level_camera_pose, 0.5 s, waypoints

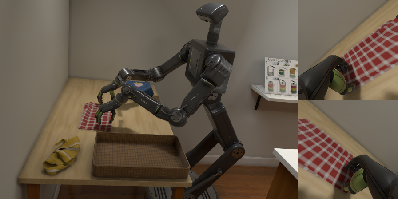R -185 687 1543, -2 100 0, -99 -2 -12, 41, tips 15 19 124, 21 75 125, 4 75 125, -13 76 122, -28 78 109. L -152 688 1300, -3 100 -1, 99 3 12, 42, tips 15 -18 124, 21 -75 125, 4 -76 125, -12 -76 122, -28 -78 109. Base. Camera 722, 5 38 93, 99 -13 0
R454672636498600500401498488041t500500500i500500500m500500500r500500500l500500500 L462672575497600499599503512042t500500500i500500500m500500500r500500500l500500500 B500500500

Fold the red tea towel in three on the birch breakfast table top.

R454676636498600500401498488041i500501500 L462676575497600499599503512042m499500500
